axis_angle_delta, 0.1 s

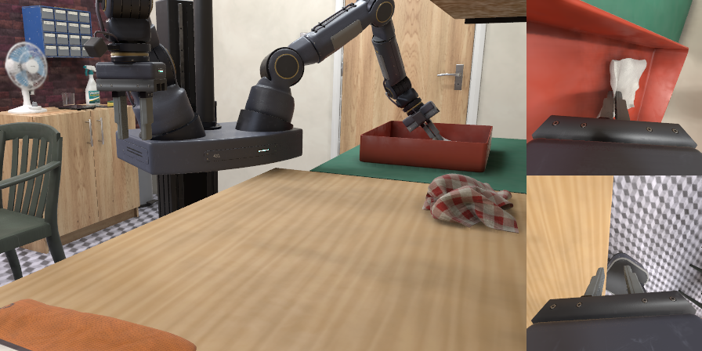R 380 -352 163, 0 0 -100, -77 -64 0, 36. L 210 745 36, 56 32 -77, 67 38 64, 3. Base. Camera 1215 -643 281, -81 55 -22, 56 83 0

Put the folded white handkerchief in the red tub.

left position: -1.2 -0.7 -0.8; rotation: -0.82 0.57 0.01 0.1; gripper: 0.6
base: 0.0 0.0 0.0
